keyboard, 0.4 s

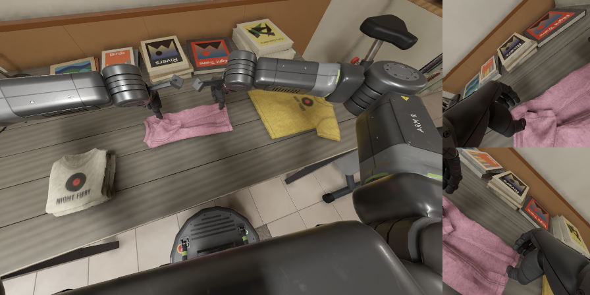R 6 424 408, 0 100 0, -33 0 94, 35, tips 15 22 124, 21 72 125, 4 72 125, -13 72 121, -28 75 109. L -206 418 354, 0 100 1, 33 1 -94, 36, tips 15 -21 124, 21 -72 125, 4 -72 125, -13 -72 122, -27 -74 109. Base. Head -12 52. Camera 1241, 4 89 45, 100 -4 0

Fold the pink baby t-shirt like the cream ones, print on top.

R> d7 r1 s5 q5 x3 thumb 0 2 0 index 0 -2 0 middle 0 -2 0 little 0 -1 0 L> d2 r1 w5 e5 x4 thumb 0 -1 0 index 0 2 0 middle -1 2 0 ring 0 1 0 little 0 1 0
